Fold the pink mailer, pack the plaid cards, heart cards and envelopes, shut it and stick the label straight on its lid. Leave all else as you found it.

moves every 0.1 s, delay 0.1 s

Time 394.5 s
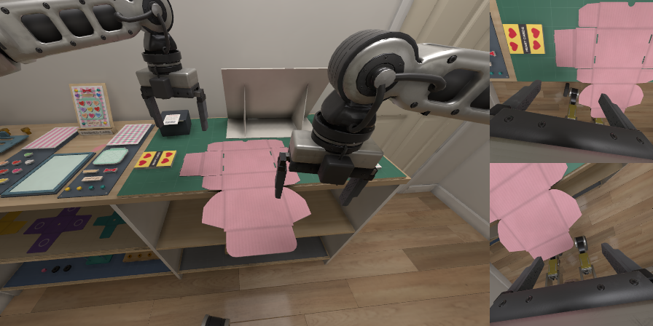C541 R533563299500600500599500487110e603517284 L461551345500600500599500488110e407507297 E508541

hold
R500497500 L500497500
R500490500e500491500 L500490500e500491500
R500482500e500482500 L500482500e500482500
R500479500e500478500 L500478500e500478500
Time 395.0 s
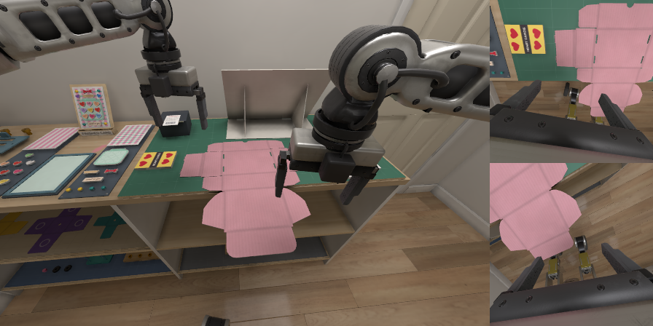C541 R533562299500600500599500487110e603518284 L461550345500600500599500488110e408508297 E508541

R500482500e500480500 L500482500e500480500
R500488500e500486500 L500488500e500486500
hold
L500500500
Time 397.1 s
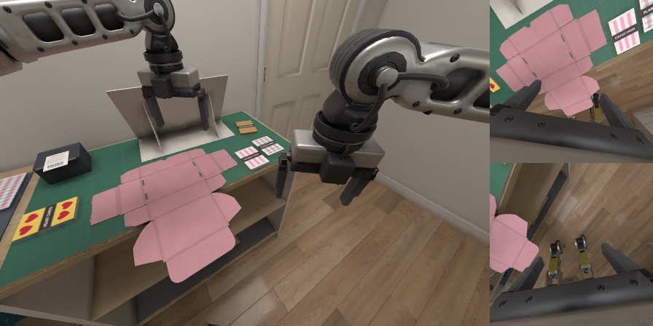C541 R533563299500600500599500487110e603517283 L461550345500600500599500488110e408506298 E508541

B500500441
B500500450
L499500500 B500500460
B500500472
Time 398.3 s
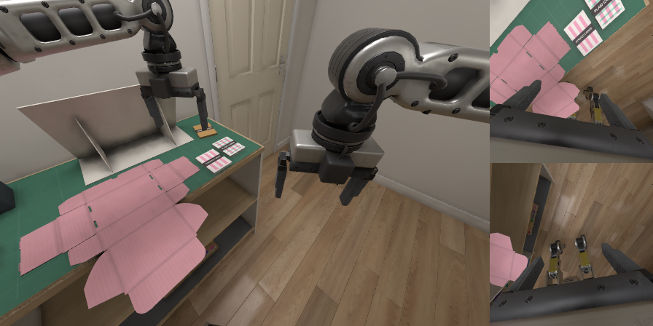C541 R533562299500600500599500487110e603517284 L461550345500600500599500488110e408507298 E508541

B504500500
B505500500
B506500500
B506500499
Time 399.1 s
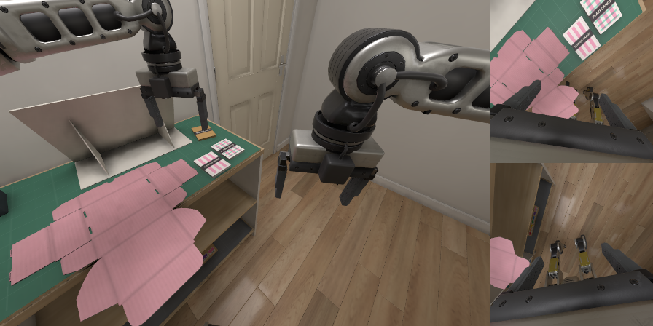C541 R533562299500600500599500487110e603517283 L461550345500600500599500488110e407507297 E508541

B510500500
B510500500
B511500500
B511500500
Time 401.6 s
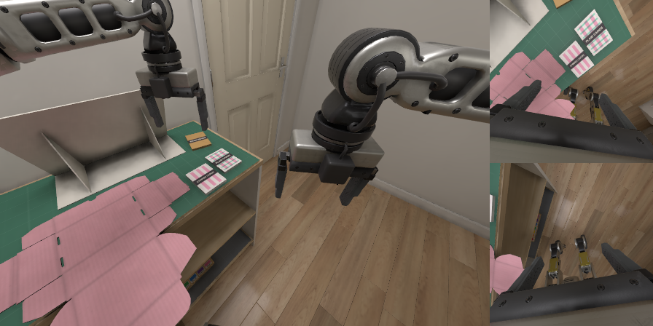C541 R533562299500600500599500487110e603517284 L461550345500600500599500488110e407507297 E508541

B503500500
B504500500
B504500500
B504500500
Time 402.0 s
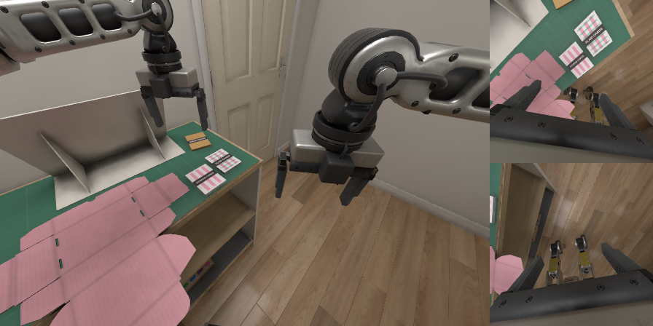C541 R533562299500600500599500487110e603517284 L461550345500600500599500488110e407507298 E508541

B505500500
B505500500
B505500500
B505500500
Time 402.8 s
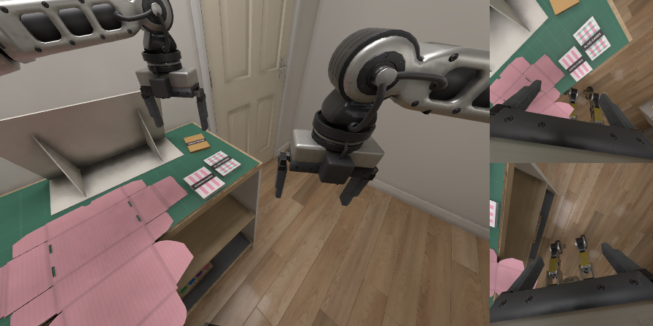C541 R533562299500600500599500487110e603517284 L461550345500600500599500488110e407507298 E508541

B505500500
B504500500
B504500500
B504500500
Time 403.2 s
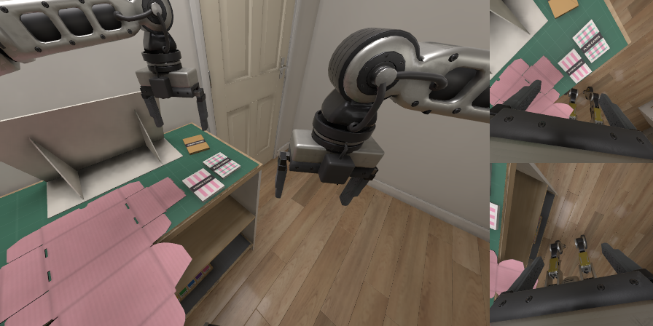C541 R533562299500600500599500487110e603517284 L461550345500600500599500488110e407507298 E508541

B504500500
hold
B502500500
B502500500
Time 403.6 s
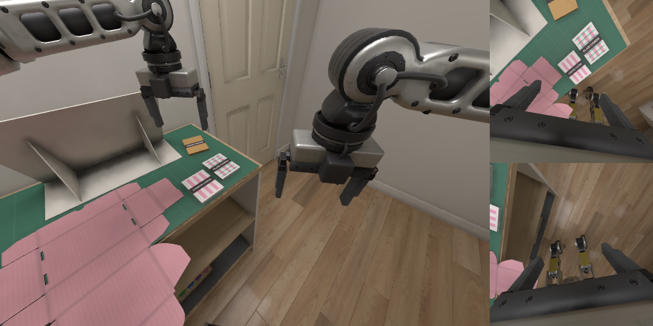C541 R533562299500600500599500487110e603517284 L461550344500600500599500488110e407507297 E508541

hold
hold
B500500502
B500500507
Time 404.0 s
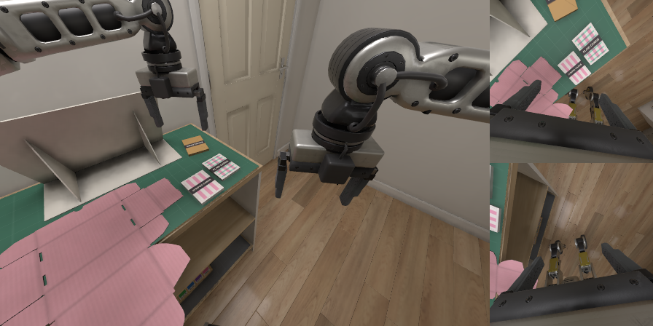C541 R533562299500600500599500487110e603517284 L461550345500600500599500488110e407507298 E508541

B500500515
B500500524
R499500500 L499500500 B500500532
B500500540
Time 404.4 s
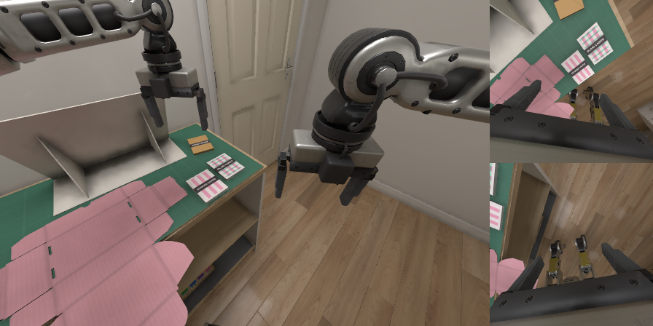C541 R533562299500600500599500487110e602517285 L461550345500600500599500488110e406507296 E508541

L499500500 B500500546
B501500553
B500500559
B500500565
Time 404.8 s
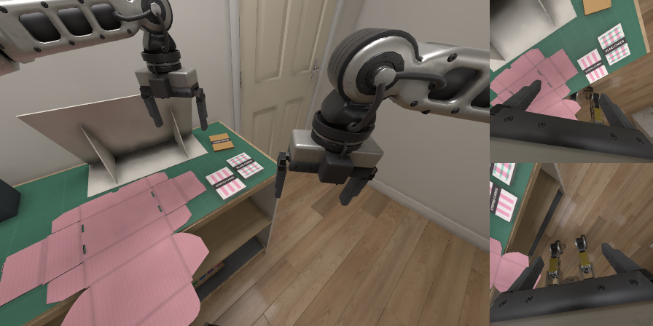C541 R533563299500600500599500487110e602517284 L461550344500600500599500488110e407507297 E508541

R499500500 L499500500 B500500569
B500500574
B500500577
B500500580
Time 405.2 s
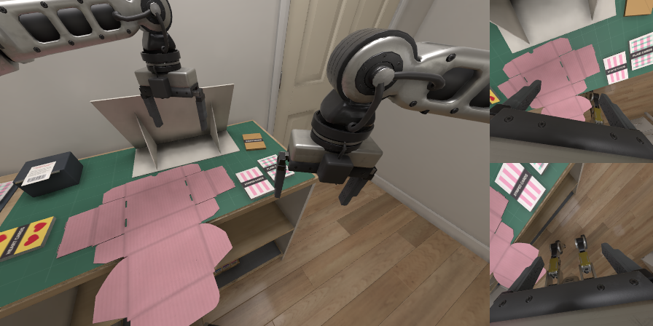C541 R532563299500600500599500487110e600517287 L460550345500600500599500488110e405507294 E508541

L500500499 B500500582
B500500584
B500500585
B500500585
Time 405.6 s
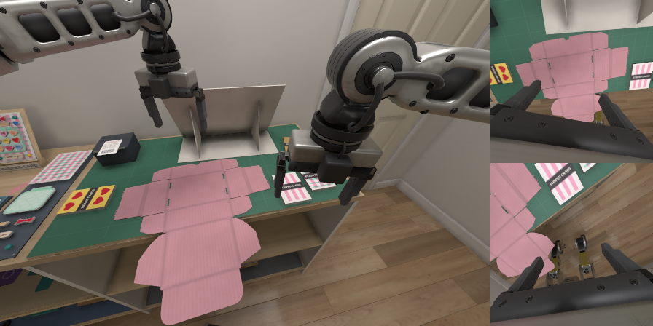C541 R532563300500600500599500487110e602517284 L460550344500600500599500488110e407507297 E508541

B500500583
B500500581
B500500579
B500500576
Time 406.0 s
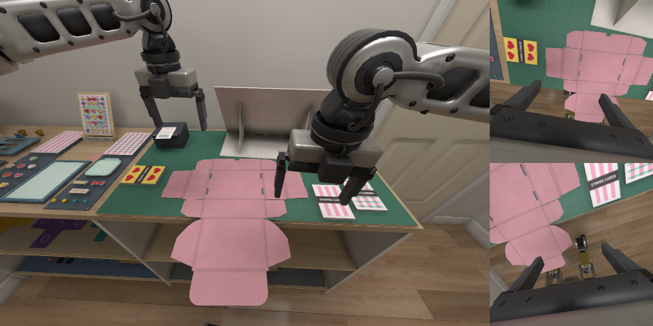C541 R532563300500600500599500487110e600517287 L460550344500600500599500488110e405507294 E508541

B500500572
B500500567
B500500562
B500500556
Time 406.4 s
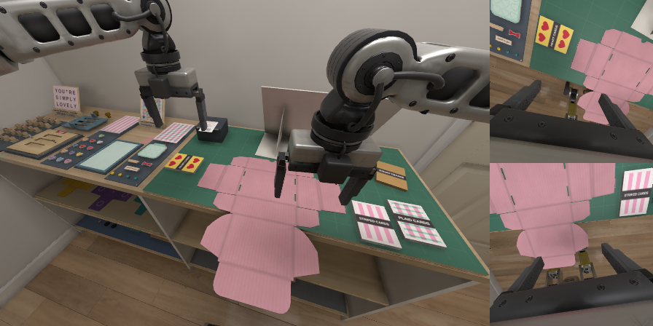C541 R532563300500600500599500487110e602517284 L460550344500600500599500488110e407507297 E508541

B500500550
B500500543
L501500500 B500500536
R501500500 B500500528
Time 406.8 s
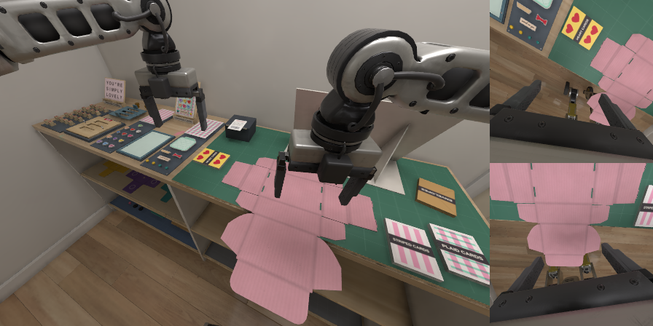C541 R532563300500600500599500487110e602517284 L461550344500600500599500488110e407507297 E508541

B500500520
L501500501 B500500512
R501500499
L501500500
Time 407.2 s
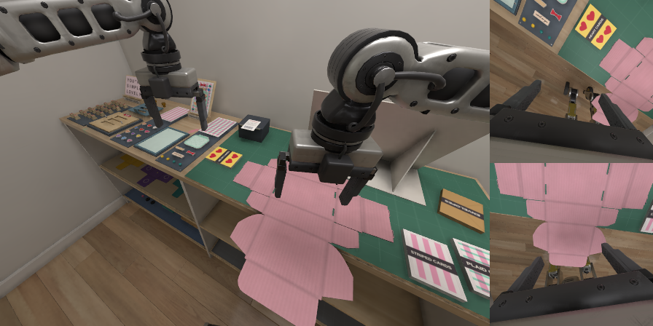C541 R533563299500600500599500487110e603517284 L461550345500600500599500488110e408507297 E508541

hold
hold
hold
E497501
E479504
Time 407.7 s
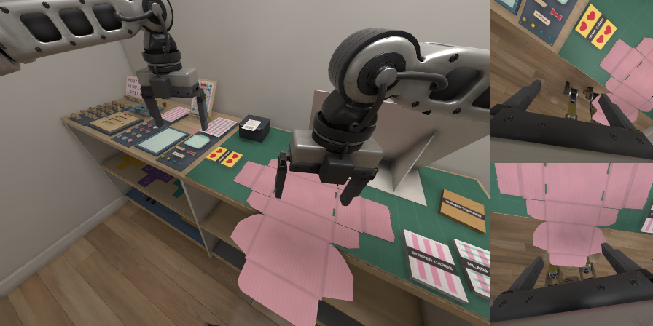C541 R533562299500600500599500488110e603517284 L461550344500600500599500488110e407507297 E508541

E451509
E426513
E419514
E437511
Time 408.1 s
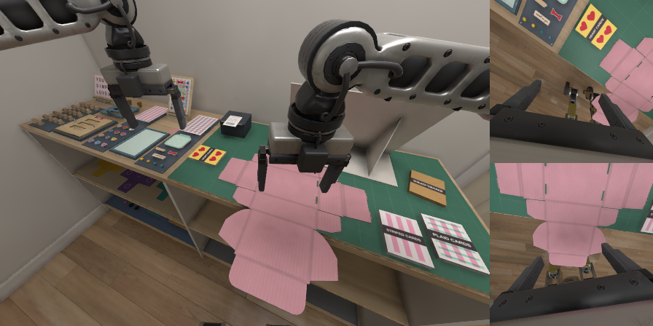C543 R515562305500600500599500512110e586516307 L434549331500600500599500513110e394506272 E494544

hold
hold
hold
hold
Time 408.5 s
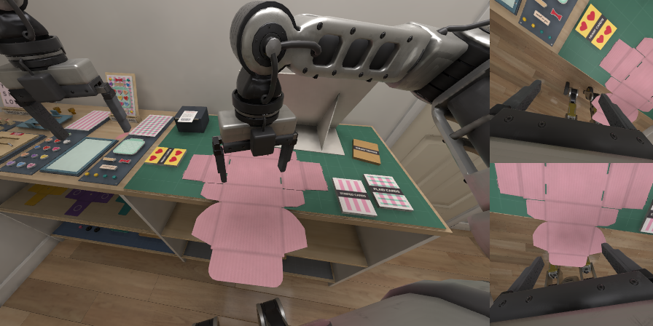C544 R505561306500600500597500525110e576516317 L422549322500600500597500525110e389505259 E487545

hold
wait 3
R499501497498500500500
R498501494496501501500
R496502490493502502500
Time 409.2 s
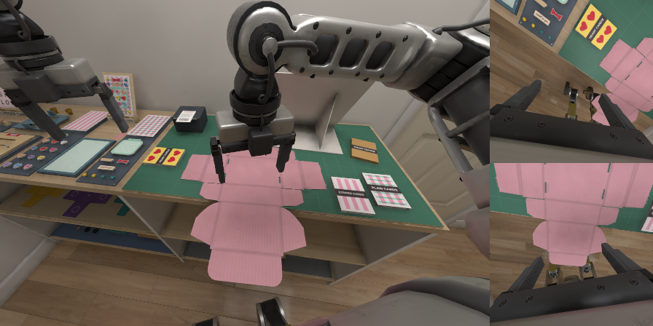C545 R505561305499600497597501524110e576516318 L422549322500600500597500525110e389505258 E486545

R495502485491503503500e502502500
R493501481488504504500e502499499
R492500477485505504500e502503500
R490498473482506504500e501506501
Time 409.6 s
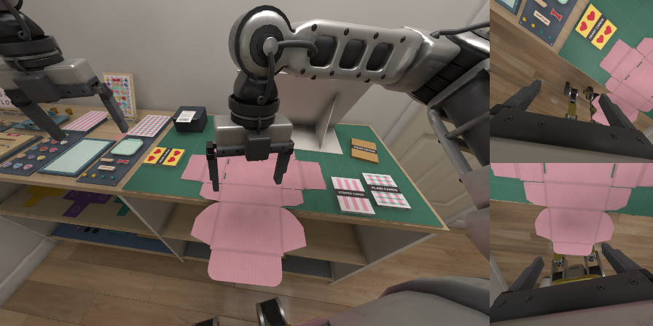C545 R502562297494598480598510518110e576517318 L422549322500600500597500525110e389505258 E486545

R488495470480508505500e501505500
R486492468477509505500e502506500
R485487467474511504500e502506500
R483482468472513504500e502507500
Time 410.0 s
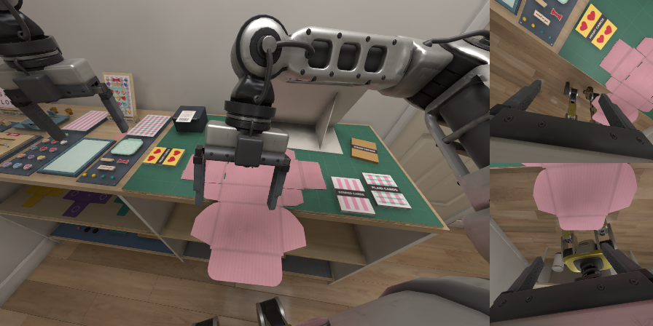C545 R496558284484585451598518500110e577519318 L422549322500600500597500525110e389505258 E486545

R480476470470515503500e504508500
R478470474467516502500e504509500
R476465479465518501500e503510500
R474461487464520500500e503512500
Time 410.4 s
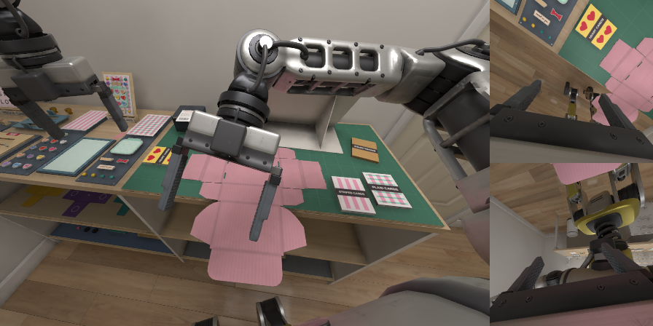C545 R487546272466554423594513468110e578522318 L422548322500600500597500525110e389505258 E486545

R473458496462521498500e504510499
R471457506460522496500e504510499 Le500500500
R470458518458522494500e503511499 Le500496500
R471462529457523492500e503511500
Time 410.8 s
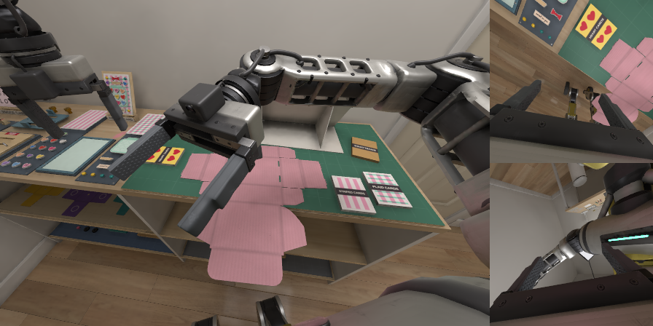C545 R475528274442510419578480441110e579527318 L422549322500600500597500525110e389505258 E486545

R472470539455523489500e504512499
R473478549454523488500e505513498
R475489557454522486500e505513498
R478500564455522485500e505511498
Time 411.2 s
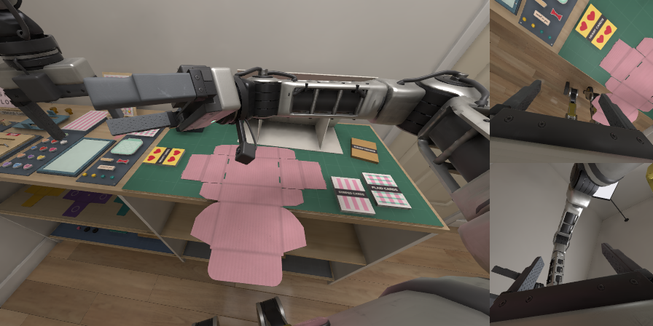C544 R462519298415477453545423455110e581532317 L422549322500600500597500525110e389505258 E486545

R482515571457525484500e507511497
R490528577464529483500e508509496
R500539577476531481500e511506495
R511545572487530478500
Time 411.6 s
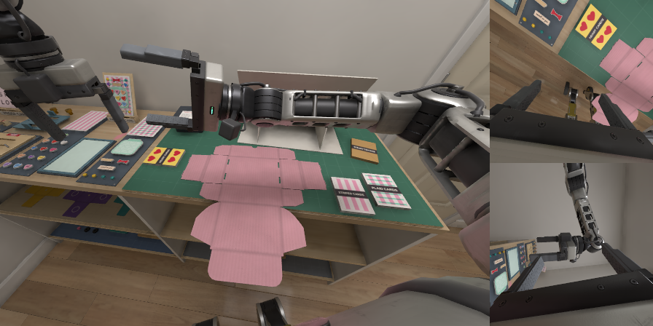C545 R458529326401487497514402483110e584535316 L422549322500600500597500525110e389505258 E486545

R521546564494526476500e512503494
R529547554497522474500
R535548543498518472500e512499494
R539546534497514472500e511501494
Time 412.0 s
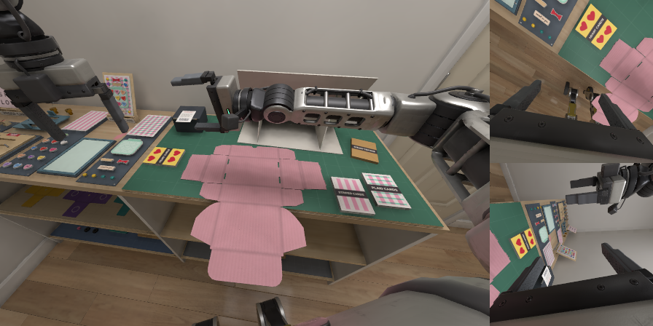C545 R471552351410529532467406492110e589535313 L422549322500600500597500525110e389505258 E486545

R542545524495510473500e510502494
R543543515493507474500e510501494
R543539506492504475500e510500494
R542534499491501477500e508499495
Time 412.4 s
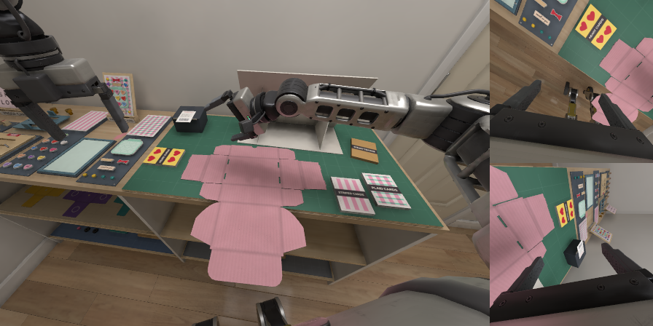C545 R487568357428559535438422503110e594536311 L422549322500600500597500525110e389505258 E486545

R540529494491498479500e508498495
R538524491491497481500e508498495
R534520488490496484500e506498496
R531516486490495486500e506498496
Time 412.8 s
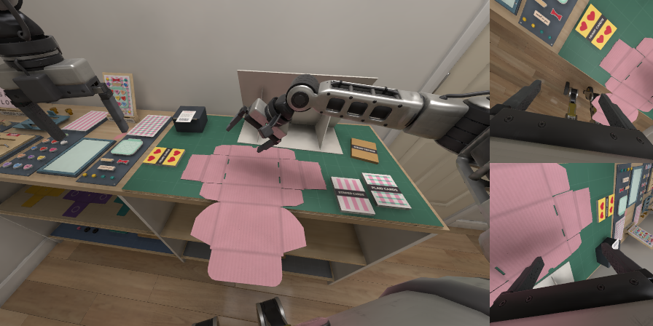C545 R504578353446581523418443510110e598535308 L422549322500600500597500525110e389505258 E486545

R527512486491495488500e506498496
R523509486492495490500e504500497
R519507488493495492500
R516506489494496494500
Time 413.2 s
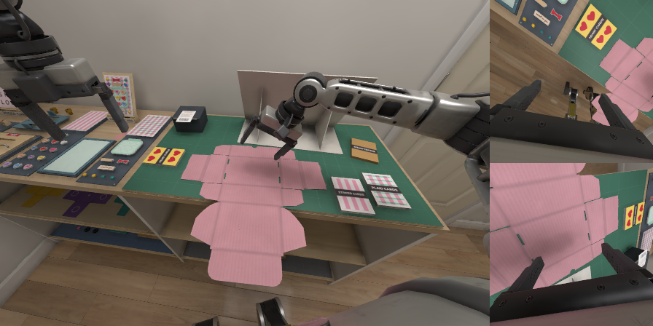C545 R514583347458590509410457509110e600535307 L422549322500600500597500525110e389505258 E486545

R512504492496497495500
R508502494497498497500
R504501497498499498500
R502500499
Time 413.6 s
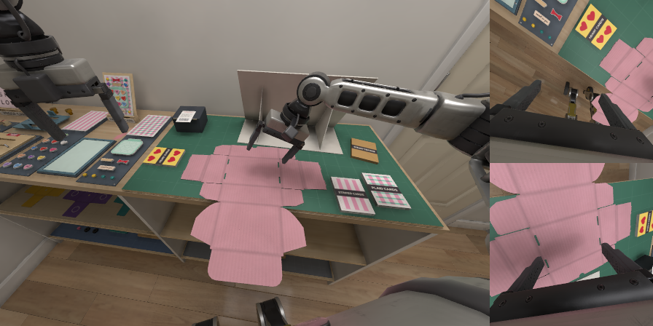C545 R518584345463593503408462508110e601534306 L422549322500600500597500525110e389505258 E486545

hold
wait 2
L501500500
L504502500500499498500
L509504501499497496500
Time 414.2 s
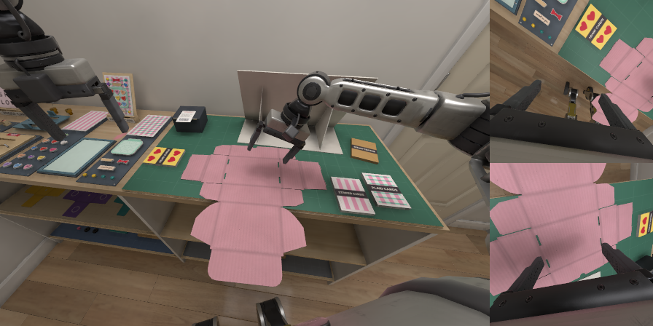C545 R518584345463593503408463508110e601534306 L422549322501600500597499526110e389505258 E486545

L515506501499496494500
L522507501499494491500
L528509500497492488500
L534510500496489485500e502505505
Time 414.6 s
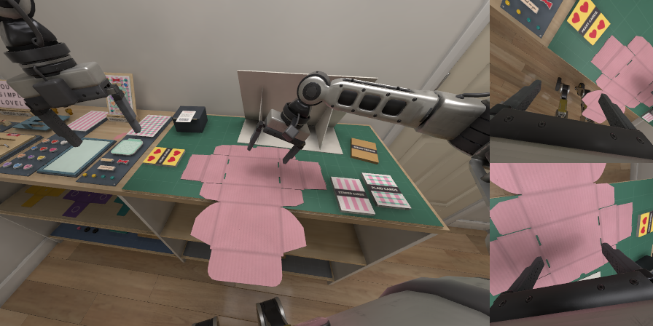C545 R518584345463593503408463508110e601534306 L431552322514599498593488534110e390508260 E486545

L540509500494486482500e502505505
L545507499492484480500e503506507
L550505498489482479500e503511509
L553502498485479477500e503513509
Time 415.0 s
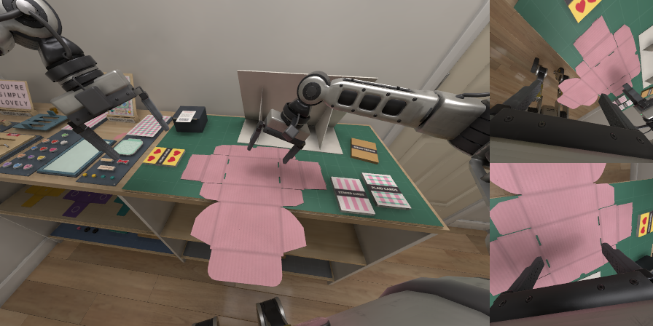C545 R518583345463593503408463508110e601534306 L450556322542591494576469557110e391511263 E486545

L555498498481476475500e504513510
L556494500477474474500e504514509
L556490502472472473500e504516509
L553486505466471473500e505518510
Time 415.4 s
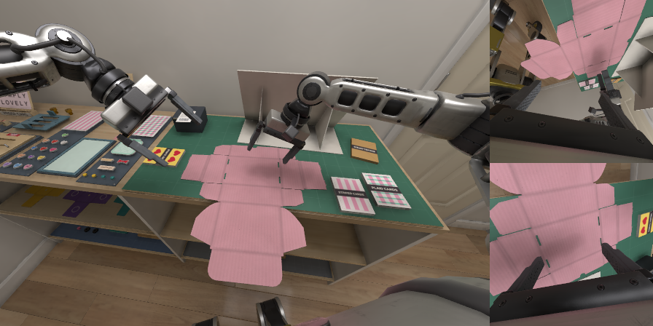C545 R518584345463593503408463508110e601534306 L474553323575565490536472589110e393516268 E486545

L549483509460470473500e505518509
L543481515455469473500e506521510
L537482520451470474500e505520507
L530483525447472475500e507517508
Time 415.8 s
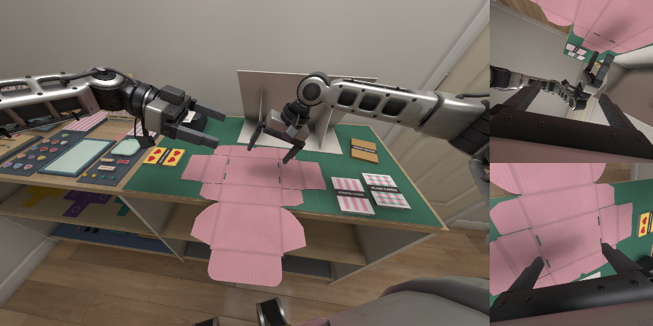C544 R518584345463593503408463508110e601534306 L493546329597526500492530595110e395524272 E486545

Re500501500 L523487529444473475500e507516508
L517491531443475476500e506512507
L512497531443478478500e507509507
L509499529444480480500e507503507
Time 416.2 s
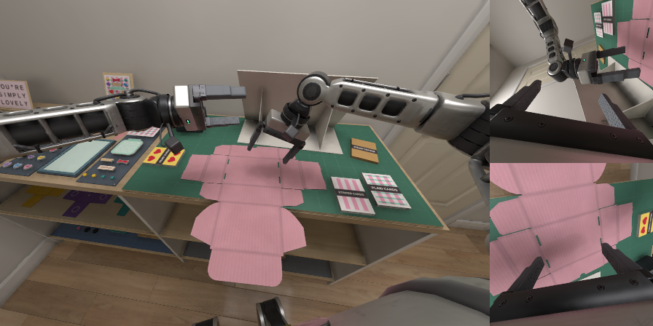C545 R518583345463593503408463508110e601534306 L501542341596501526489593536110e399529275 E486545

L507501526445482481500e506498506
Re500499500 L505503523448483482500e507491506
L503506520450483485500
L500508519451482488500
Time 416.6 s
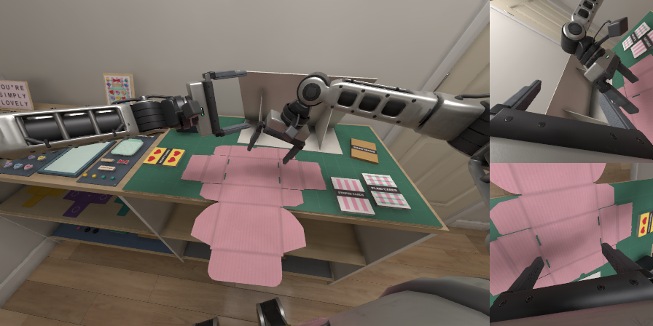C545 R518584345463593503408463508110e601535306 L503544352587506549516590460110e402526278 E486545

L493512519452478491500
L486519519454475494500
L478525516459473498500e507483502
L473527512464474501500e505492502
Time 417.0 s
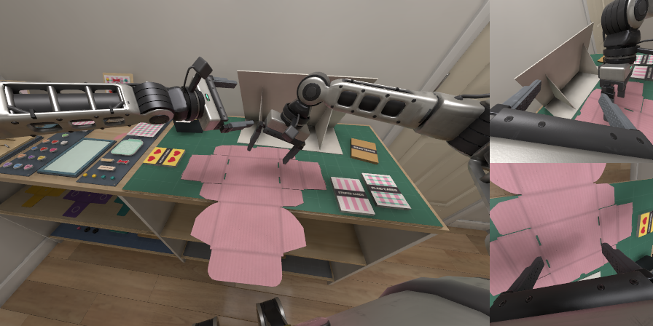C545 R518584345463593503408463508110e601535306 L497551359569536563546546424110e405517279 E486545

L471529507468475503500
L470530501470475504500
L471531494472476504500e504498502
L473531487473477503500e503501502
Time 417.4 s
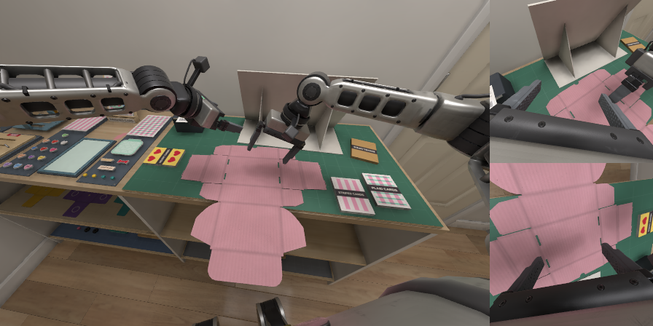C545 R518584345463593503408463508110e601535306 L485564360544567560572514432110e407515280 E486545

L476530480473478503500e504502503
L480527475473480503500e504502503
L484524471474481503500e504503503
L486521469476482503500e504502503
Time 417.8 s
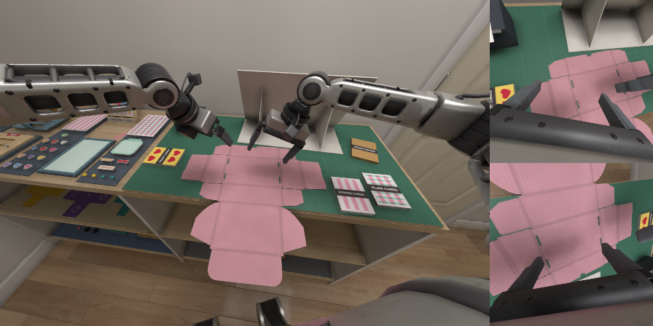C545 R518583345463593503408463508110e601535306 L476575349525588540590494456110e408516281 E486545

L489518467477484503500e502503502
L491515468479486503500
L493512471482488504500
L494508474484490504500
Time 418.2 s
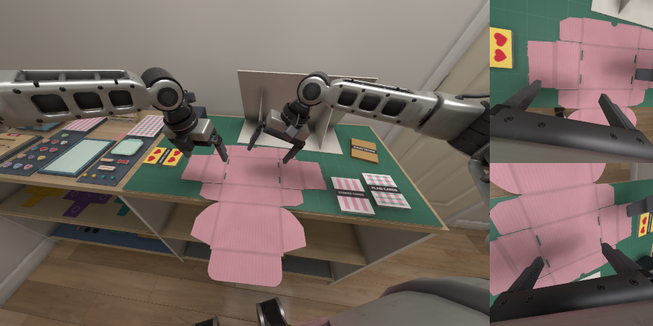C545 R518584345463593503408463508110e601535306 L472582336515598515597488479110e409517282 E486545

L495505478487492503500
L496503483490494502500
L497503487492496502500
L499502492495498501500
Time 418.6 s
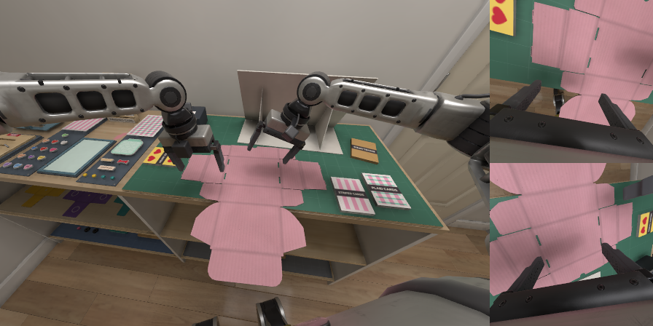C545 R518584345463593503408463508110e601535306 L471584328511599501599489491110e410518282 E486545

L500501497498499501500
L500500499
hold
hold
R497516500500500500460 L501510501500500499475
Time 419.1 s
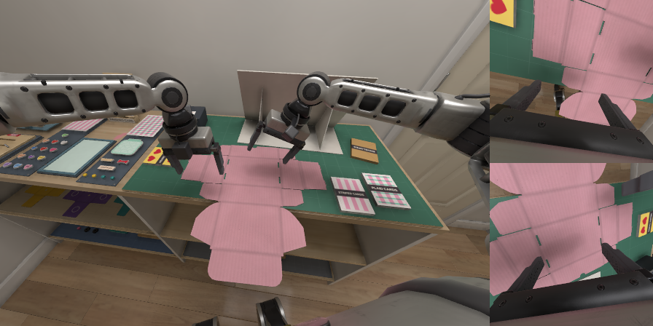C545 R518584345463593503408463508110e601535306 L471584327510599499599490492110e410518282 E486545

R493531501500500500460 L502521501500500499460
R492539501499500500460 L502527501500500500460
R492536501500500501460 L502526501500500500483
R496529500500500501460 L502523500
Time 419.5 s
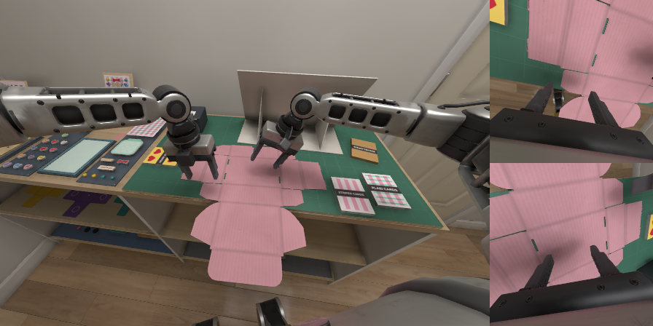C545 R515596345463593503408463508053e598541307 L471592327511599499599489492060e411523283 E486545

R499523500500500500463 L500520500
R500519500 L500517500
R500517500 L500517500
R500516500 L503514500
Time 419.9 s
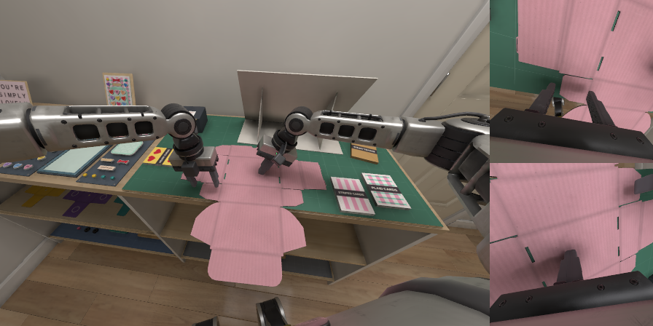C544 R514604345462592503408462507000e597544308 L472601328511599499599489492060e411528285 E486545

L505511501500500500500
R498515501 L508506501
R496515501 L510502501
L508501501
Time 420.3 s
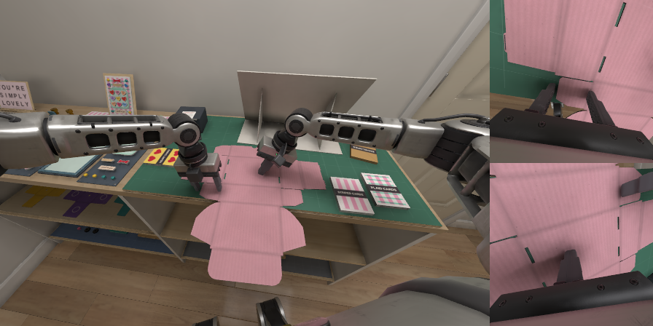C544 R514604346462592503408462507000e597544308 L474604328510599500599490492060e414529286 E486545

L506499501
L505495501
L506491501
L507486501499500494500
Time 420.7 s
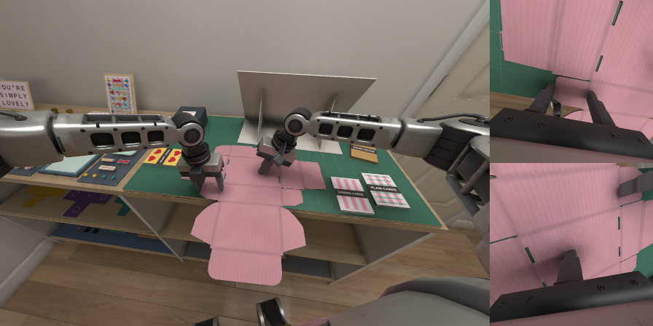C544 R515604346463593503408463508000e597544308 L474603327509600499599491492061e414528286 E486545

L510482501499501490500
L513480500499501486500
Re496507501 L516480500498500483500e486501492
R498515501e498502501 L519483500498500481500
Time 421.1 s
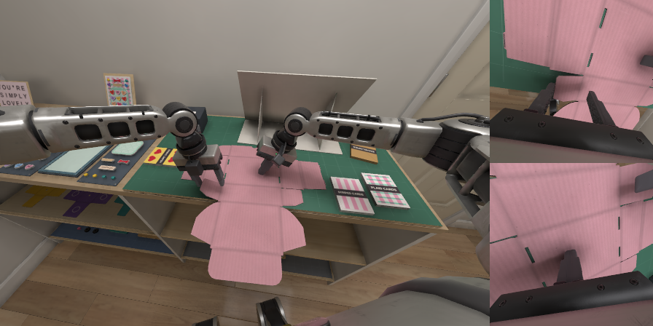C544 R515604346463593503407463508000e597544309 L477595327522598499597478492062e409528284 E486545

R499515500 L521485499498501481493
L523491499498501483500
L523498499498501485483
L524507499499500488500
